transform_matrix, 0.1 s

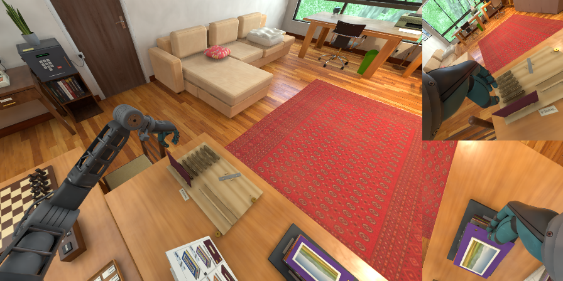R 368 -418 73, 54 69 -47, -23 -41 -88, 0, tips 15 39 124, 24 52 126, 6 51 125, -10 43 56. L 593 359 287, -1 -1 -100, -90 44 0, 20, tips 15 -30 124, 24 -65 126, 6 -64 125, -10 -41 66. Base. Camera 233 28 817, 62 24 -75, 36 -93 0
right matrix: 0.806 -0.234 0.544 0.368 -0.589 -0.414 0.694 -0.418 0.063 -0.879 -0.472 0.073; gripper: 0.000; thumb: 0.015 0.039 0.124; index: 0.024 0.052 0.126; middle: 0.006 0.051 0.125; ring: -0.010 0.043 0.056
left matrix: -0.443 -0.896 -0.011 0.593 -0.896 0.443 -0.015 0.359 0.018 0.004 -1.000 0.287; gripper: 0.020; thumb: 0.015 -0.030 0.124; index: 0.024 -0.065 0.126; middle: 0.006 -0.064 0.125; ring: -0.010 -0.041 0.066
base: 0.000 0.000 0.000

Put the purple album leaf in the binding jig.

right matrix: 0.805 -0.235 0.544 0.368 -0.589 -0.416 0.692 -0.418 0.064 -0.878 -0.474 0.075; thumb: 0.015 0.054 0.118; index: 0.021 0.043 0.122; middle: 0.005 0.046 0.121
left matrix: -0.443 -0.896 -0.012 0.593 -0.896 0.443 -0.015 0.359 0.018 0.004 -1.000 0.287; middle: 0.006 -0.065 0.125
